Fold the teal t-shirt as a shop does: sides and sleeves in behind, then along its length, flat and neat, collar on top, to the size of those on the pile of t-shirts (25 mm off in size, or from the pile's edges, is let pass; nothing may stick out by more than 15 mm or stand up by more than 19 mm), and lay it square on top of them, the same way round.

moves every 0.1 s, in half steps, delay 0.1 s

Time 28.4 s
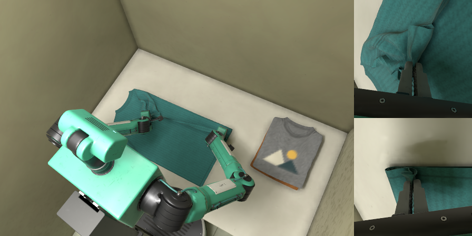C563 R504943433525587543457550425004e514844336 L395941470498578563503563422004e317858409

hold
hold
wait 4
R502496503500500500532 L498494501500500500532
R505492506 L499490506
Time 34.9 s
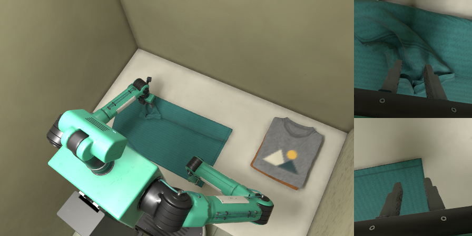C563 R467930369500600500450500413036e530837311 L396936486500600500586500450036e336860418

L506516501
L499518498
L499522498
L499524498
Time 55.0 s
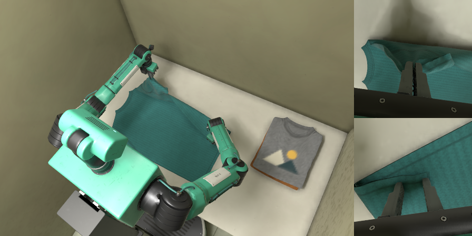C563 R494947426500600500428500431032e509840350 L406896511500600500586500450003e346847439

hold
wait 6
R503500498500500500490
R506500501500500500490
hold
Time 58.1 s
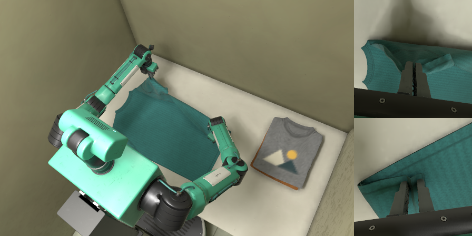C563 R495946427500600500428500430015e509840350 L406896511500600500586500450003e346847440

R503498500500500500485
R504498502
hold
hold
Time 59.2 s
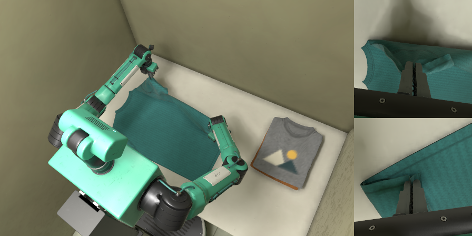C563 R496945428500600500428500430002e509839351 L406896511500600500586500450003e346847440

R508480501
R508482501
R506484501
R506486501
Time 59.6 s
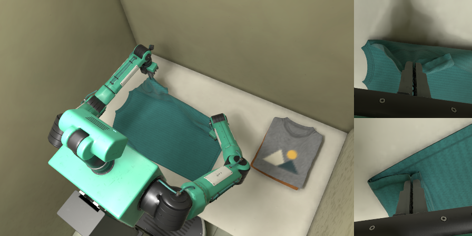C563 R498941429500600500428500430002e511837351 L406896511500600500586500450003e346847440

hold
R500496497
hold
hold
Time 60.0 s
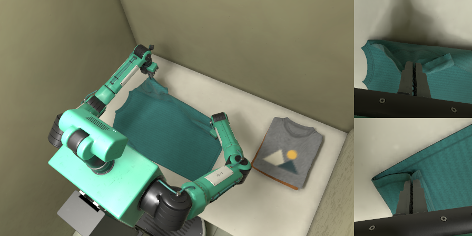C563 R499940430500600500428500430002e512837351 L406896511500600500586500450003e346847439

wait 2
R504494502 L503498500
R508490507502498499500 L505498506
R509488509503496498500 L506498508
R510488510503494498500 L507498510
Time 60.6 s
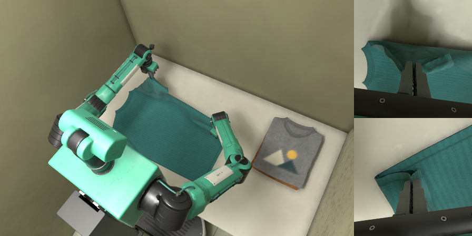C563 R500939431501600501429501430002e512836351 L407896512500600500587500450003e347847440

R513486511503494498500 L508498511
R514486512503494498500 L509498513
R515486514505494496500 L509498513
R515486517505494496500 L511498515
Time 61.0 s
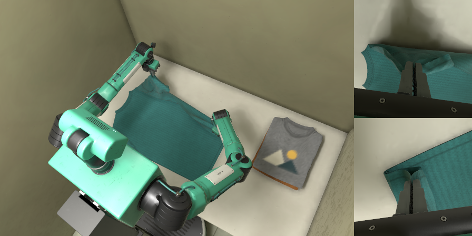C563 R502936434503600503432504427002e513834352 L409896515500600500586500450003e350845442

R515486517505494496500 L511500515
R516486518505494496500 L511500515
R519486519505492496500 L511500515
R519488519505492496500 L511502515
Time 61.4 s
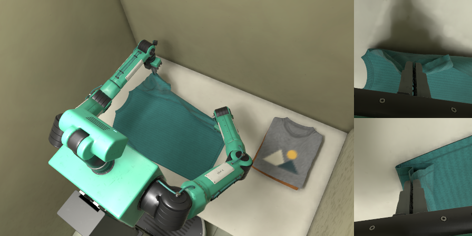C563 R506934439505600507436509423002e513833354 L411897519500600500586500450003e354843444

R519490519505492496500 L512502516
R516492518505492496500 L511502515
R516492518505494496500 L509502516
R517494520505494496500 L509506513
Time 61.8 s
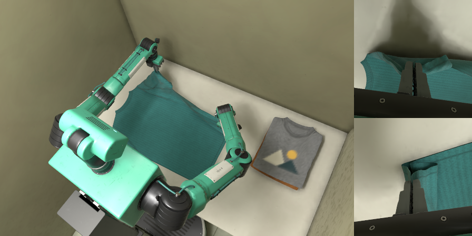C563 R510932444507599510441513420002e513831356 L414898524500600500586500450003e359840447

R517494520505492496500 L509506513
R516496518505492496500 L509504513
R516496518505494496500 L509504513
R515496517505494496500 L508504511
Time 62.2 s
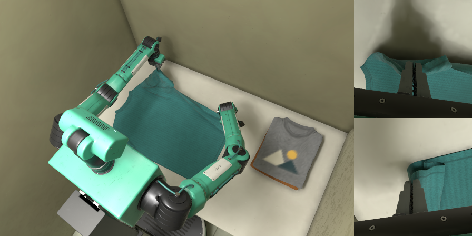C563 R514932448509599514446517418002e511830359 L416900527500600500586500450003e363837449

R512496513505494496500 L507504510
R511498512503494498500 L508502507
R510498510503494498500 L506502505
R509498509 L504502505
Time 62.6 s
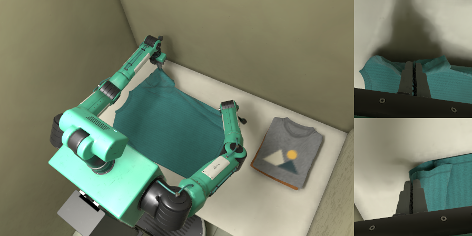C563 R516932452510598517450520416002e508830362 L417902530500600500586500450003e367835451

R505498504502498499500 L501500502
hold
R499496496
hold
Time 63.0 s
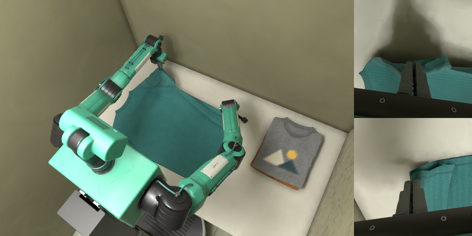C563 R517932454510598518451521415002e507830364 L418903531500600500586500450003e369833452

hold
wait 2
R499496496 L501494494
hold
R499496496 L499496496
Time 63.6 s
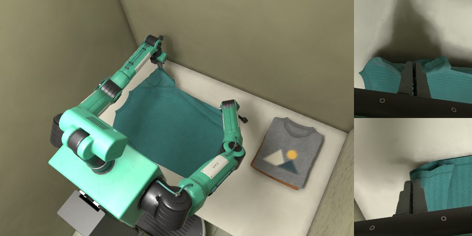C563 R517932454510598518451521415002e507830363 L418902531500600500586500450003e369833452

hold
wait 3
R499496496 L499496496
R498496494 L495492486
R497494490 L488488477
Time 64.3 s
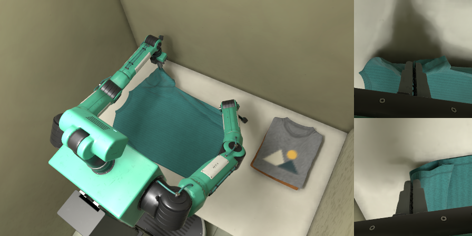C563 R517932454510598518451521415002e507830363 L418902531500600500586500450003e369834452

R496492488498500501500 L483486470
R493492488 L483484470
R493494488498500501500 L484484467500500500500
R495496486 L481486464
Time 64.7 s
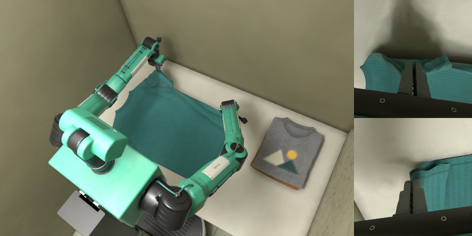C563 R517931452510598517451520415002e509829362 L415900526500600500587500450003e362839448

R494496485498500501500 L479488461502500499500
R493494483497500502500 L478488459
R493494483 L477490458503500498500
R491496484498500501500 L477492455503500498500
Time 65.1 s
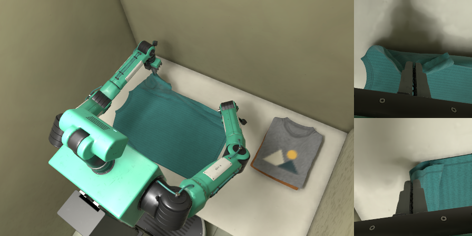C563 R515930449509598515451518415002e511829360 L410897518501600502587500450003e352844443

R493498483 L475496452504500499500
R493498483497500502500 L473498450506500498500
R491500481 L472500448505500496500
R490500483497498502500 L471504450505500496500
